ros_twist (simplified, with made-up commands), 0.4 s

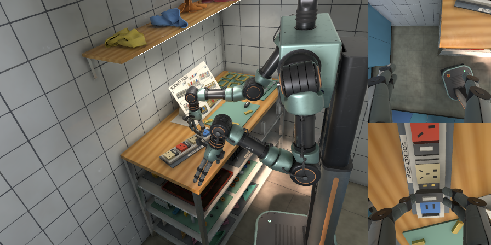R 558 -189 80, 0 0 -100, 82 -57 0, 49, tips 0 -34 145, 12 33 147, -12 33 147. L 385 250 216, 29 0 -96, -35 -93 -11, 126, tips 0 75 145, 12 -74 147, -12 -74 147. Base. Camera 134 1017 1011, 32 -77 -56, -95 -28 -15

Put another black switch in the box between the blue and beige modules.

right_twist: {linear: {x: 0.004, y: 0.011, z: -0.015}, angular: {x: 0.00, y: 0.00, z: 0.00}}
right_gripper: {position: 0.034}
right_thumb: {thumb_x: 0.000, thumb_y: -0.006, thumb_z: 0.003}
right_index: {index_x: 0.000, index_y: 0.003, index_z: 0.000}
right_middle: {middle_x: 0.000, middle_y: 0.003, middle_z: 0.000}
left_twist: {linear: {x: 0.000, y: 0.000, z: 0.000}, angular: {x: 0.00, y: 0.00, z: 0.00}}
left_gripper: {position: 0.126}
left_thumb: {thumb_x: 0.000, thumb_y: 0.000, thumb_z: 0.000}
left_index: {index_x: 0.000, index_y: 0.000, index_z: 0.000}
left_middle: {middle_x: 0.000, middle_y: 0.000, middle_z: 0.000}
cmd_vel: {linear: {x: 0.000, y: 0.000}, angular: {z: 0.000}}
